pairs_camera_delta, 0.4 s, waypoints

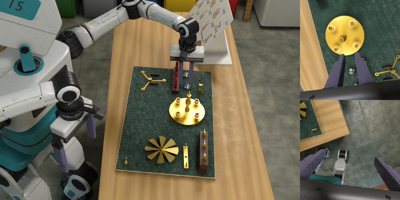R -208 147 1156, -2 69 72, -47 63 -62, 128. L 146 -79 1636, 2 72 69, -99 -7 9, 25. Base. Camera 2137, 2 -69 -72

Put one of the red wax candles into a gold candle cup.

R: position x=+0 y=+0 z=+0 rotation rx=-0.1 ry=+0.0 rz=+0.0 | L: position x=-27 y=-40 z=+69 rotation rx=-5.2 ry=-29.3 rz=-30.0 | base forward=+0 left=+0 turn_left=+0.0
